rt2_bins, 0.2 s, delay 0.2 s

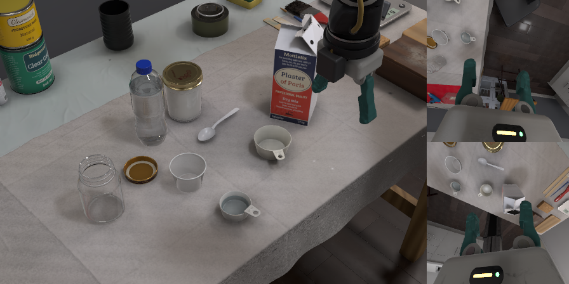R 501 -234 1289, 0 0 -100, 0 -100 0, 72. L 354 123 1268, -5 -4 -100, -69 72 1, 72. Camera 478 739 1770, 7 -72 -70, -100 -8 -1

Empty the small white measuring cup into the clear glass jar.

0 128 128 128 128 128 128 0 129 119 114 121 133 166 0
